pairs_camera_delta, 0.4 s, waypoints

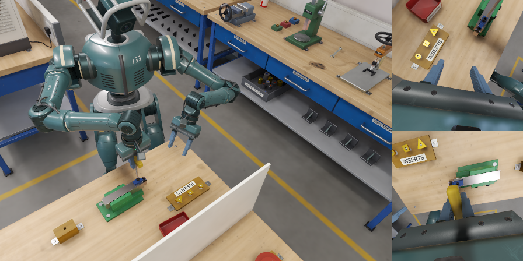R -219 119 1057, -6 70 72, -75 44 -49, 16. L -74 73 1172, -35 89 29, -84 -44 33, 60. Base. Camera 1042, 7 -69 -72

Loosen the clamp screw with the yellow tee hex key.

R: position x=-58 y=-14 z=-27 rotation rx=-5.6 ry=+7.2 rz=+3.6 grip=-16 | L: position x=-5 y=+3 z=-3 rotation rx=-0.1 ry=+0.7 rz=+0.8 grip=-28 | base forward=+0 left=+0 turn_left=+0.0
